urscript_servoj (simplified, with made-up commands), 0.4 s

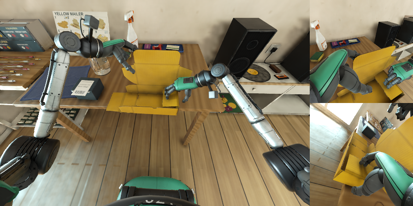R joints 41 29 -29 93 76 -76 -52, 517 -79 825, 5 17 -98, 16 97 18, 70, tips 15 5 125, 24 88 125, 6 91 125, -10 40 66, -22 39 60. L joints 39 27 -10 108 62 -74 30, 559 104 996, -2 -68 -74, -98 17 -14, 80, tips 15 1 124, 24 -95 126, 6 -94 125, -10 -40 66, -21 -39 59. Torso joints 218. Base. Head 3 43. Camera 148 4 1260, 61 4 -79, 5 -100 -1
right: servoj([0.7093, 0.5067, -0.5111, 1.6191, 1.3305, -1.3288, -0.9013])
right: rq_move(70)
right: set_thumb([0.015, 0.005, 0.125])
right: set_index([0.024, 0.088, 0.125])
right: set_middle([0.006, 0.091, 0.125])
right: set_ring([-0.010, 0.040, 0.066])
right: set_little([-0.022, 0.039, 0.060])
left: servoj([0.6793, 0.4717, -0.1763, 1.8897, 1.0751, -1.2991, 0.5199])
left: rq_move(41)
left: set_thumb([0.015, 0.001, 0.124])
left: set_index([0.024, -0.095, 0.126])
left: set_middle([0.006, -0.094, 0.125])
left: set_ring([-0.010, -0.040, 0.066])
left: set_little([-0.021, -0.039, 0.059])
set_torso([0.218])
set_base([0.000, 0.000, 0.0000])
set_head([0.0503, 0.7573])

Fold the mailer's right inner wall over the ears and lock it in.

right: servoj([0.6902, 0.4741, -0.4565, 1.4993, 1.4851, -1.3364, -1.1065])
right: rq_move(71)
right: set_index([0.024, 0.088, 0.126])
right: set_middle([0.006, 0.090, 0.125])
left: servoj([0.6799, 0.4715, -0.1772, 1.8890, 1.0748, -1.2992, 0.5198])
left: rq_move(42)
left: set_middle([0.006, -0.093, 0.126])
left: set_ring([-0.010, -0.040, 0.065])
